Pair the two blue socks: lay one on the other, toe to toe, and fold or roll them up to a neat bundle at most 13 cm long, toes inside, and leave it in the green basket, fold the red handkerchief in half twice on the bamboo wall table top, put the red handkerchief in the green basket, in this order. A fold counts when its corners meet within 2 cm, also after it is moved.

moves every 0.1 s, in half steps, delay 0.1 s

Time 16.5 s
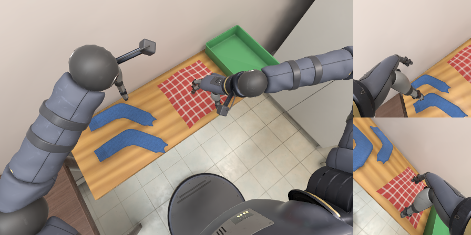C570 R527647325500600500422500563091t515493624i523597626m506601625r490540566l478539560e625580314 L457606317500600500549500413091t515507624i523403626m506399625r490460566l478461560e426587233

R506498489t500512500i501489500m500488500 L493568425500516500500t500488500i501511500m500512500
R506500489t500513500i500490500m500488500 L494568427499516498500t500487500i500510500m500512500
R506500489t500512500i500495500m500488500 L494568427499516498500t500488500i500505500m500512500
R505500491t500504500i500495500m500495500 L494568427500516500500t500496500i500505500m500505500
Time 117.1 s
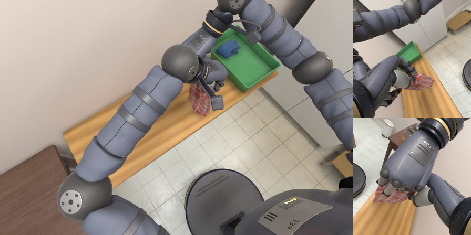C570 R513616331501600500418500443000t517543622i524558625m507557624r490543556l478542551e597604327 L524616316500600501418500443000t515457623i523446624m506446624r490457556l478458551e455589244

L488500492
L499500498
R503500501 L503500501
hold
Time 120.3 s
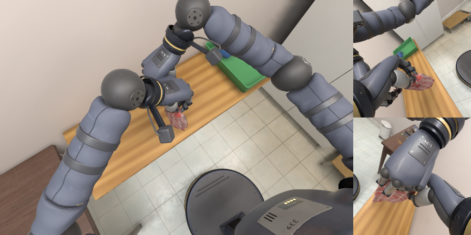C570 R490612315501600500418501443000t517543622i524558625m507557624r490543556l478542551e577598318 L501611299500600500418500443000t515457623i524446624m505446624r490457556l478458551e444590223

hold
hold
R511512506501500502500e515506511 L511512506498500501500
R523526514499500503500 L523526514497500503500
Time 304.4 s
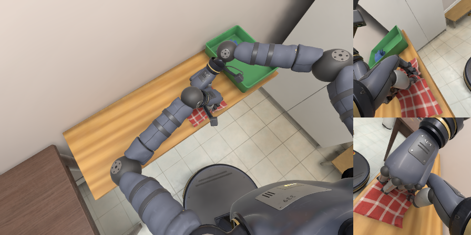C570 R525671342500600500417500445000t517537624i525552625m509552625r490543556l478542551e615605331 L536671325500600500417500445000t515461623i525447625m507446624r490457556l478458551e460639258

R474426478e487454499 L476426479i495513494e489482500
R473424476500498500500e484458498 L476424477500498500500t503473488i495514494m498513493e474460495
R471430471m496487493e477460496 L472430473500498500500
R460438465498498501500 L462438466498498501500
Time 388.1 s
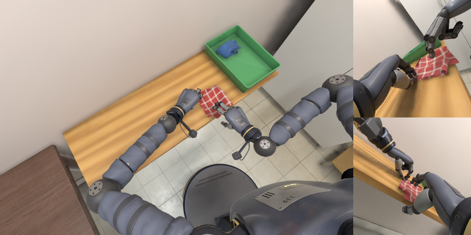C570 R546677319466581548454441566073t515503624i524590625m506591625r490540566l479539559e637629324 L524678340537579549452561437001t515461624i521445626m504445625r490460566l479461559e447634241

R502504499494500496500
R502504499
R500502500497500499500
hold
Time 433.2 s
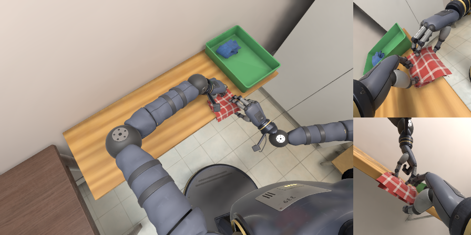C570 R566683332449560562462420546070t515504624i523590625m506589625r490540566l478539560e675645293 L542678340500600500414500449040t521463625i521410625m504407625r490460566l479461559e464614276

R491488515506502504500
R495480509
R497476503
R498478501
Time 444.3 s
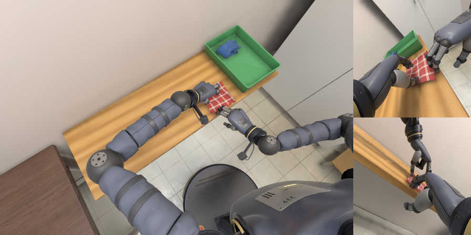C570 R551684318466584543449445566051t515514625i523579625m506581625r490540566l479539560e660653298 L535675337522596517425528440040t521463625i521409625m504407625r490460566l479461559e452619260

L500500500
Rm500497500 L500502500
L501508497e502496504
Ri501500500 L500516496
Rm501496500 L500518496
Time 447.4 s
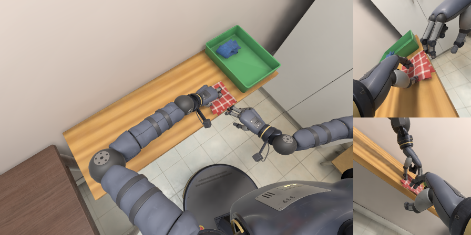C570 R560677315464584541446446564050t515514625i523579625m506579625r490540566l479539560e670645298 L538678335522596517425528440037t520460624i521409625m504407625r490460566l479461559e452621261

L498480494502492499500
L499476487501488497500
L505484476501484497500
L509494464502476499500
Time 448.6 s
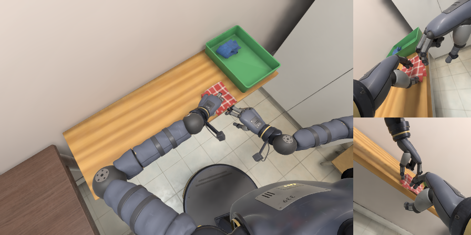C570 R560677315464584541446446564050t515514625i523579625m506579625r490540566l479539560e670645298 L540675326519595524443531424040t521463625i521409625m504407625r490460566l479461559e451633250

R468522513500522500500 L505514502
R470522510500522500500 L503518503
R479518506502516499500 L498514501
R491520504 L499508498
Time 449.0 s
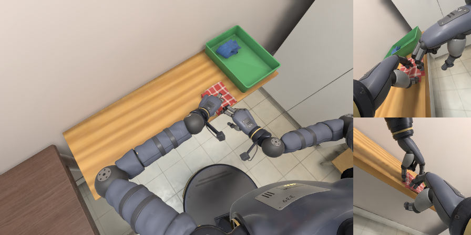C570 R555681317470584545454446570050t515514625i523579625m506579625r490540566l479539560e661653298 L541678326519595525443531424039t521462625i521409625m504407625r490460566l479461559e452634250

R496520502500502500500
R498514501
hold
hold
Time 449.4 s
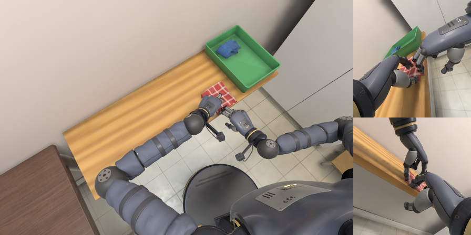C570 R554684318471583547456445571051t515514625i523579625m506580625r490540566l479539560e658656296 L541678326519595525442531424038t521461624i521409625m504407625r490460566l479461559e452635250

R498504501
R494504500i501500500m501499501
R490504502m501498501
R490504502
R491504499
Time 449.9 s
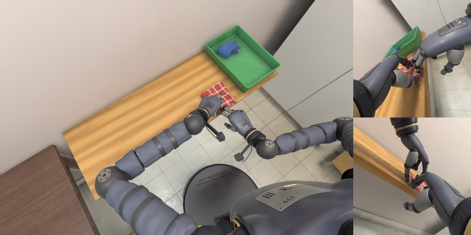C570 R552684318470583547456445571051t515514624i524580625m507581625r490540566l479539560e657657296 L541678326519595525442531424038t521461624i521409625m504407625r490460566l479461559e452635250

R491504499m500497500
hold
Ri500499501
Rm500497500
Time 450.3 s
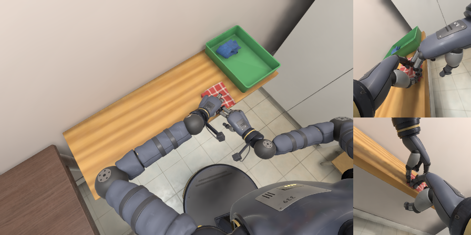C570 R551684318471583547456445571051t515514624i524579625m507580626r490540566l479539560e655657297 L541678326519595525442531424038t521461624i521409625m504407625r490460566l479461559e452635250

hold
hold
Ri499500500 L497496499
L497486497
Ri500500499 L496480495
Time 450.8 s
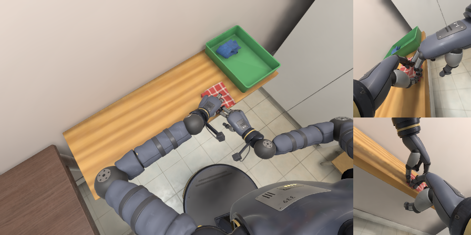C570 R551684318470583547456445571050t515514624i524579626m506580626r490540566l479539560e655657297 L540678326518595524442531424039t521462625i521409625m504407625r490460566l479461559e452634250

R500504500 L495480493
R503492501m500497499e500492511 L497488497
R508480503e503486514
R518476512m500499500 L500500500
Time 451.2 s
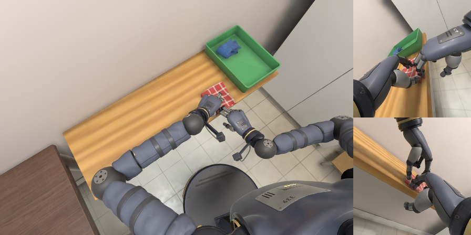C570 R551683318471584546456445571049t515514624i524579625m506577625r490540566l479539560e655657297 L540674325519595525443531424040t521463625i521409625m504407625r490460566l479461559e450633250

R529482523m500502500
R540488529
R544492534m500502500
R539494532
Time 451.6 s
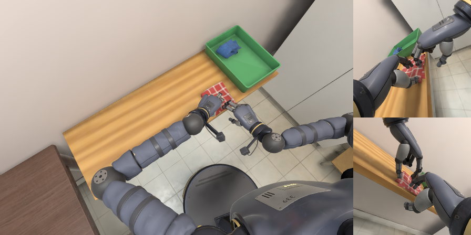C570 R558679323471584546456445571050t515514625i524579625m507579625r490540566l479539560e662651299 L540674325519595524443531424040t521463625i521409625m504407625r490460566l479461559e450633250

R529496525
R517496515
hold
hold
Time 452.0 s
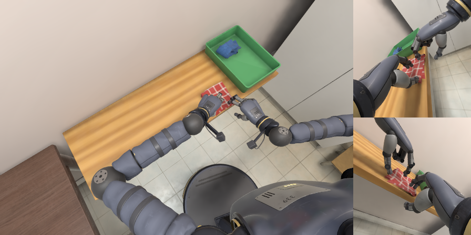C570 R564678328471584546456445571050t515514625i524579625m507579625r490540566l479539560e669646298 L540674325519595524443531424040t521463625i521409625m504407625r490460566l479461559e450633250

hold
L514504503
R500502500 L528508504
R496514502500504500500e487506505 L527512502
R491524504500508500500e479516502 L518514501
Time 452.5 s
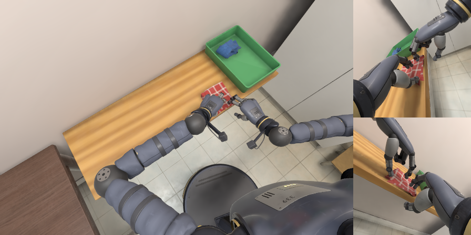C570 R564678328471584546456445571050t515514625i524579625m507579625r490540566l479539560e669646298 L543675325519595524442531424040t521463625i521409625m504407625r490460566l479461559e452634251

R491524504 L509518501
R498522501 L502518499
R499512498 L500512500
R500506500
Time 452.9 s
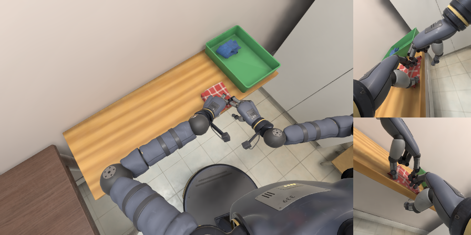C570 R562683328472584547458445573050t515514625i524579625m507579625r490540566l479539560e666648298 L545678326519595525443531424038t521461624i521410625m504407625r490460566l479461559e454637252

hold
L500506500
hold
R505502502i500500501m500499501
R509502505
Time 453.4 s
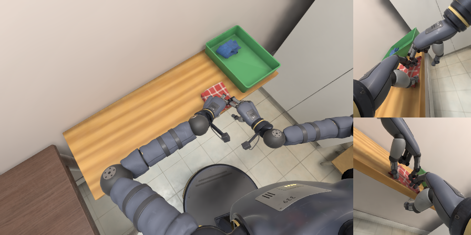C570 R562684328472583548458445572051t515514625i524580625m506580625r490540566l479539560e666649298 L545679326519595525443531424037t521460624i521410625m504407625r490460566l479461559e454637252

R509504507i500499500
R509504507m499498500
R512504508
R511504506i499498500m499497499
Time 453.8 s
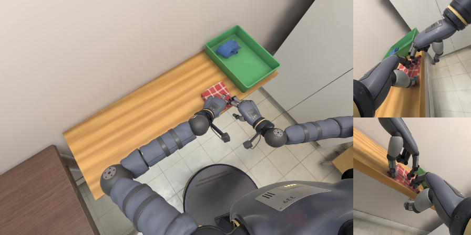C570 R564684329472583548458445572051t515514624i524580626m507581626r490540566l479539560e668647297 L545679325519595525443531424037t521460624i521410625m504407625r490460566l479461559e454637252

R509504505
hold
Rm500497500
hold
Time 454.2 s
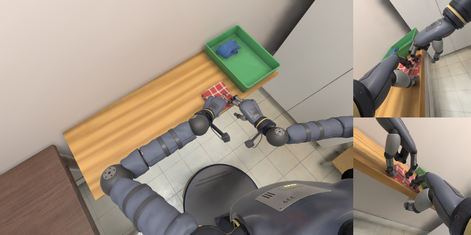C570 R565684330472583548458445572050t515514624i523579626m506580625r490540566l479539560e669646297 L545679326519595525443531424037t521460624i521410625m504407625r490460566l479461559e454637252

hold
R503504503i500498500
R506504504
R509506505
R509506505
Rm500497499
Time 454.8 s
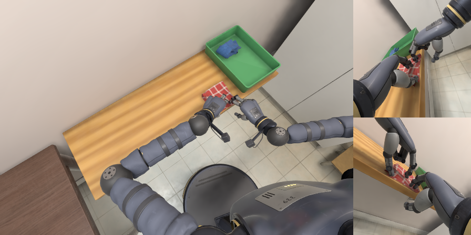C570 R566684330472583548458445572050t515514624i524579626m506580625r490540566l479539560e670646297 L545679325519595525443531424037t521460624i521410625m504407625r490460566l479461559e454637252

hold
R503506503
hold
R503504503
L499496498
Rm500497500 L495486493e491486499
L484478493e483478494
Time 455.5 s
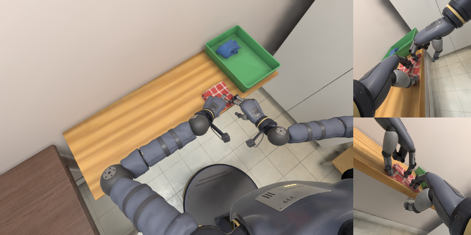C570 R566684330472583548458445572050t515514624i524579626m507579625r490540566l479539560e671645297 L545678325519595524443531424038t521461624i521410625m504407625r490460566l479461559e454637252

L476478495e480476489
Ri500499499 L471480497e479476485
L471482497e479476485
L481490497
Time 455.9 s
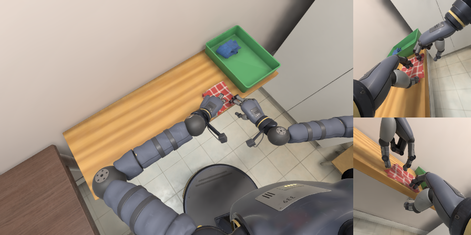C570 R567684331472583548458445572050t515514624i524579625m507579625r490540566l479539560e671645297 L540674324518595525443531424039t521463625i521410625m504407625r490460566l479461559e450632250

Rm499498500 L493498499
hold
Ri500500501m499498501
L500500504
L496498521
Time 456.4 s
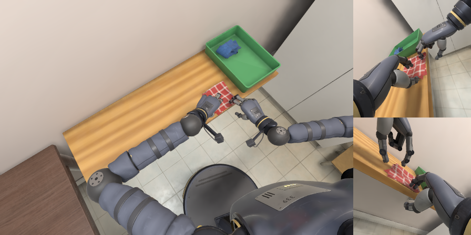C570 R567684331472583548458445572050t515514624i524579625m506579625r490540566l479539560e671646297 L538672323519595524443531424039t521463625i521410625m504407625r490460566l479461559e448630248

L488496544
R503494501 L484494561
R501478497 L481494570
R492474486499498498500m500499499 L483494565
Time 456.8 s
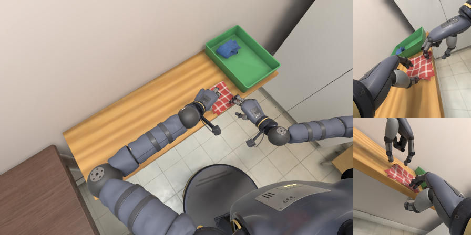C570 R567683330472584547458445572050t515514624i524579626m506579626r490540566l479539560e671645297 L536672332518595524442531424040t521463625i521410625m504407625r490460566l479461559e450628252

R481480469500496500500m500501499e484506509 L485494549
R468488453500492500500m501502500 L490496528
R460492443500490500500 L496498510
R454494441500492500500
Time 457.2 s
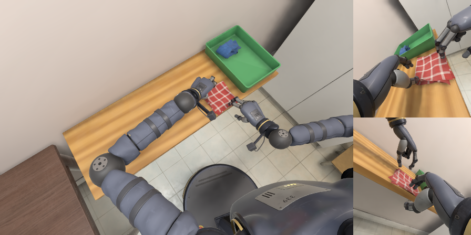C570 R563679324471584546456445571049t515514625i524579626m506578625r490540566l479539560e668647298 L533671343519595524442531424040t521463625i521410625m504407625r490460566l479461559e452624258

R450496447500494500500
R450500458e444536501
R455502475500498500500
R471502488
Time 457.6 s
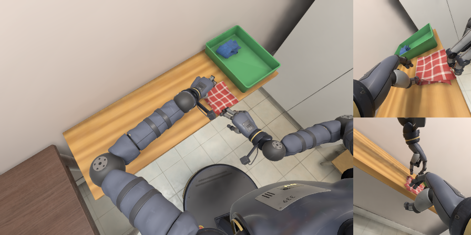C570 R552678313469584545452446569050t515514625i524579626m507579626r490540566l479539560e657656298 L533671343519595524442531424040t521463625i521410625m504407625r490460566l479461559e452624258

hold
hold
hold
R489508515
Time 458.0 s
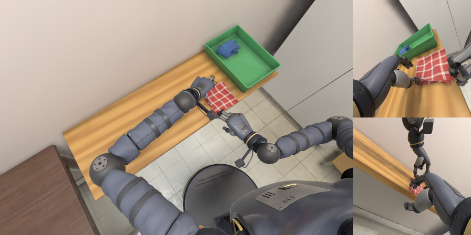C570 R549678311469584545452446569050t515514625i524579626m507579626r490540566l479539560e653658298 L533671343519595524443531424040t521463625i521410625m504407625r490460566l479461559e452624258

R476514527
R477516524
R486516514 L501502502
R494518507 L507508508
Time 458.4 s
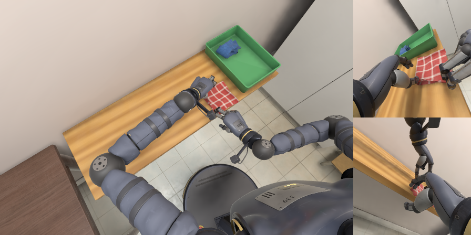C570 R545681315469584545452446569050t515514625i524579626m507579626r490540566l479539560e651658299 L532671343519595524443531424040t521463625i521410625m504407625r490460566l479461559e452624258

R497520503 L512516514
R501514502 L510520515
L503518514
Rm499499500 L500514511
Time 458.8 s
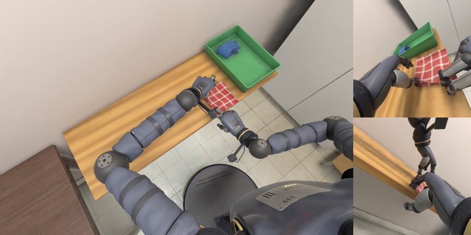C570 R544684316468584545452445569050t515514625i524579626m507580626r490540566l479539560e650659298 L534674346518595524442530424040t521463625i521410625m504407625r490460566l479461559e454626260

L496512510
L495512509
Rm500498500 L495510509
L494508507
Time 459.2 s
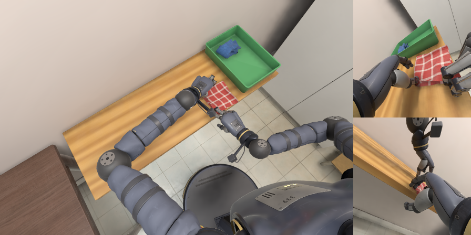C570 R544684316468584545452445568051t515514625i524579626m506581626r490540566l479539560e650659298 L534676348518595524443531424039t521463625i521410625m504407625r490460566l479461559e455626262

Rm500497499 L492506507e499492503
L490506508e500490504
Rm500496499 L492506507
hold
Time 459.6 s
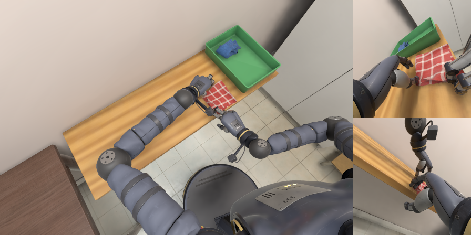C570 R544684316468584545452445568051t515514624i524579626m506581625r490540566l479539560e650659298 L532678349519595524443531424039t521462625i521410625m504407625r490460566l479461559e455625262

L499504503
Rm500496500
L498502501
hold
R502492499e499494509
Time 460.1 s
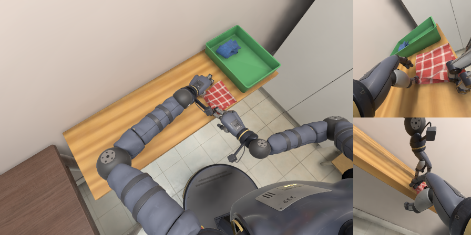C570 R544684316468584545452445568050t515514624i524579626m506580625r490540566l479539560e650659298 L532678350519595524443531424038t522461624i521410625m504407625r490460566l479461559e455625262

R507478497m499496500e503490512
R522474500500496500500m500498500 L500490500
R539484501500488500500m500502500 L499476498
R555490503500484500500 L501470491
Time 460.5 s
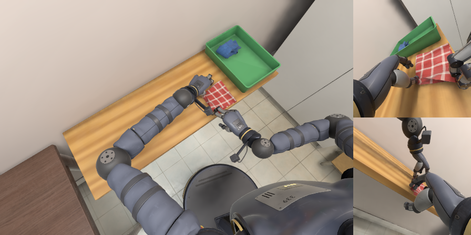C570 R546681316468584544451445568049t515514624i524579626m506577625r490540566l479539560e653656299 L531678350519595524443531424039t522462625i521410625m504407625r490460566l479461559e455625262

R564494504500482500500 L504474479
R558496505500484500500m500501500 L508484460
R546496503500486500500 L510492444
R529498501e538464498 L509498436
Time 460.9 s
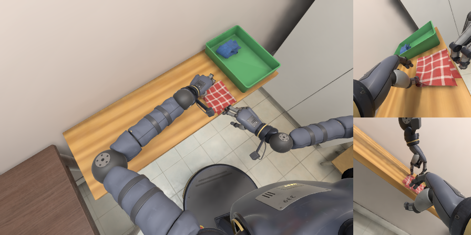C570 R559679317463584540443445561050t515514625i524579626m506579625r490540566l479539560e670645298 L533672345518595524442531424039t521463625i521410625m504407625r490460566l479461559e453624260

L510500435
L512498445
L508498456
L505500474
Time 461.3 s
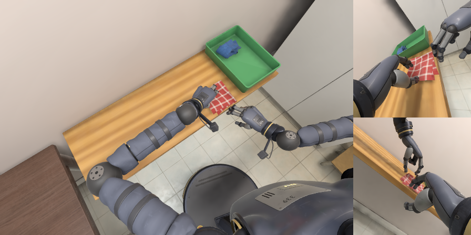C570 R562679317462584539441445559050t515514625i524579626m506579625r490540566l479539560e675640297 L535672332519595525443531424039t521463625i521410625m504407625r490460566l479461559e449627252

L503502490
hold
hold
R481506508500512500500 L513510495500490500500
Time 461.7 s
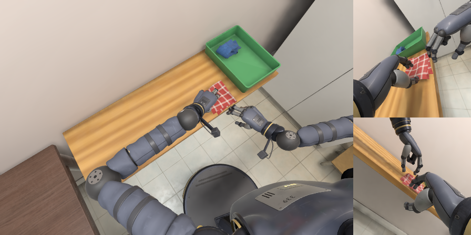C570 R562679317462584539441445560050t515514625i524579626m506579625r490540566l479539560e675641298 L535672328518595525443531424040t521463625i521410625m504407625r490460566l479461559e448628250

R463512515500522500500 L526520489500480500500
R462514513500522500500 L525522492500480500500
R473514509500518500500 L516520496500486500500
R486516503500512500500 L509520496
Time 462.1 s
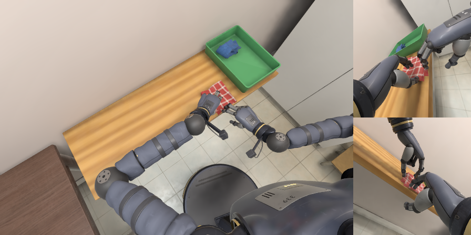C570 R557681319467584543449446566050t515514625i524579626m506579625r490540566l479539560e665649299 L539675327516595526451531418040t521463625i521410625m504407625r490460566l479461559e452636250

R496520500500504500500 L506520498
hold
R502506499
L498506501
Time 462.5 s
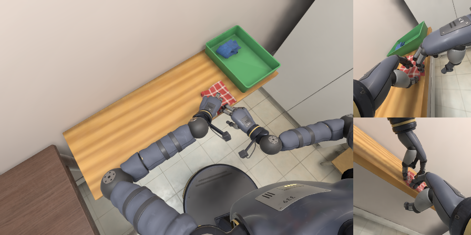C570 R555684320469584545452445569051t515514625i524579626m506580625r490540566l479539560e662653298 L540678326515595527453531417038t521461624i521410625m504407625r490460566l479461559e454640249

hold
R498504501
R494504502499504498500m500498501
R489504505497508499500
R486504503497508499500
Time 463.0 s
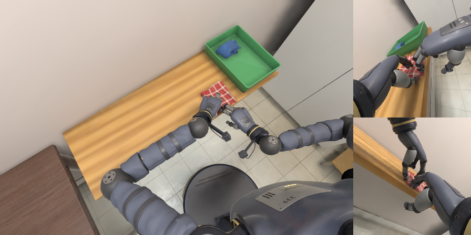C570 R555684320469583546453445569051t515514625i524580626m506580625r490540566l479539560e661653297 L540678326515595527453531417037t521461624i521410625m504407625r490460566l479461559e454640249

R486504503499508498500i500500499m500497500
R486504503500508500500
R486504503498508501500
R490504502497506499500
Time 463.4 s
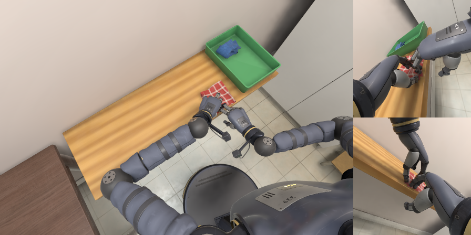C570 R552684321472583548458445572050t515514624i524579625m506580626r490540566l479539560e655657297 L540678326515595527453531417037t521461624i521410625m504407625r490460566l479461559e454640249

Ri500500501e491500506
Rm501497500
hold
hold
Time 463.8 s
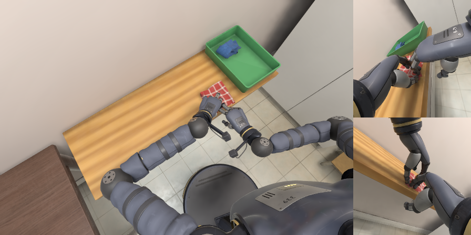C570 R551684321474584548460445573050t515514624i524579625m506580625r490540566l479539560e653658298 L540678326515595527453531417037t521461624i521410625m504407625r490460566l479461559e454640249

L496494502e494492502
L492482501e491484504
L487478510500502500500e486476503
L482482518500506500500e485468506
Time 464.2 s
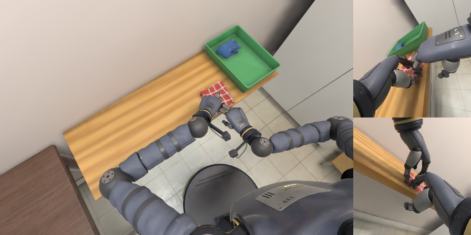C570 R551684321474584548460445573050t515514624i524579626m507580625r490540566l479539560e653658298 L540677327515595527453531417039t521462625i521410625m504407625r490460566l479461559e453638249

L476486527500510500500
L484494519
Rm499497500
hold
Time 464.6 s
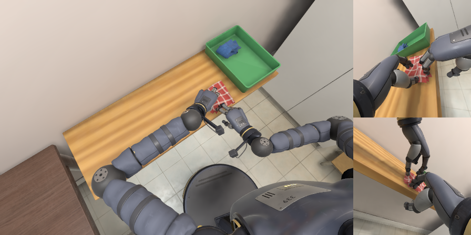C570 R551684321474584548460445573050t515514624i524579626m507579625r490540566l479539560e653658298 L536674331516595526449531419039t521463625i521410625m504407625r490460566l479461559e451632251

hold
R500500500500500500500m500497499
hold
hold
L500500500
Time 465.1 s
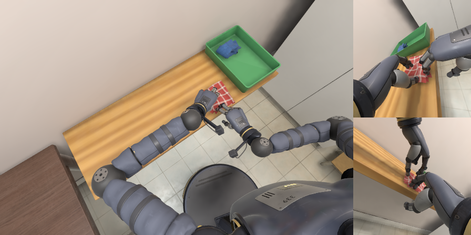C570 R550684321474583548460445573049t515514624i524579626m506578625r490540566l479539560e653658297 L536674331516595526449531419039t521463625i521410625m504407625r490460566l479461559e451632251

hold
Rm500499500 L492498507500502500500
L482494520500508500500
L476490531500512500500
L473488535500512500500
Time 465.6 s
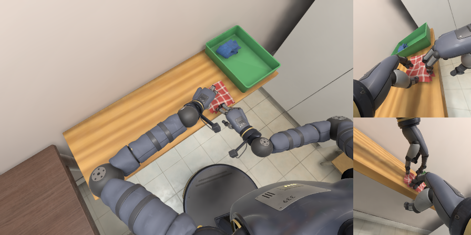C570 R550684321474583548460445573050t515514624i524579626m506578625r490540566l479539560e653658297 L533673334517595525446530421039t521463625i521410625m504407625r490460566l479461559e450629252

Rm500500501 L478490526500508500500
hold
hold
L500500500
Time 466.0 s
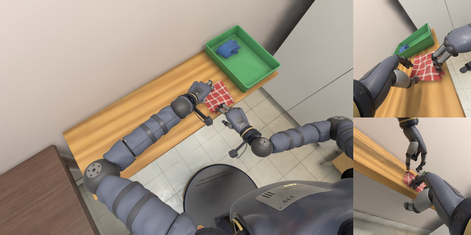C570 R551684321474583548460445573050t515514624i524579626m506579626r490540566l479539560e653658298 L530671338518595524442530424039t521463625i521410625m504407625r490460566l479461559e449623254

hold
hold
R503484501
R510470503497500499500 L502502495
R531472511497502499500m500501500 L509502475
